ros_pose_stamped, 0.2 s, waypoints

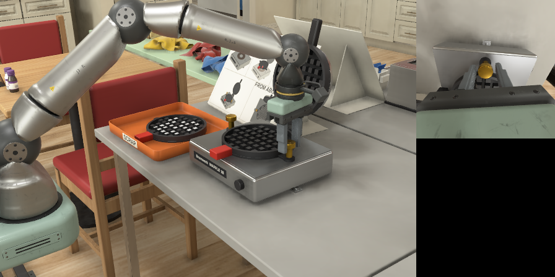R 589 -310 111, 0 0 -100, -98 -17 0, 39. Camera -157 -1135 607, 49 78 -40, 83 -55 -4
pose: {position: {x: 0.5888, y: -0.3101, z: 0.1106}, orientation: {x: -0.766, y: 0.643, z: 0.000, w: 0.001}}
gripper: {position: 0.0393}

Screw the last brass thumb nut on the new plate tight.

pose: {position: {x: 0.5893, y: -0.3097, z: 0.1111}, orientation: {x: -0.891, y: 0.454, z: 0.001, w: 0.001}}
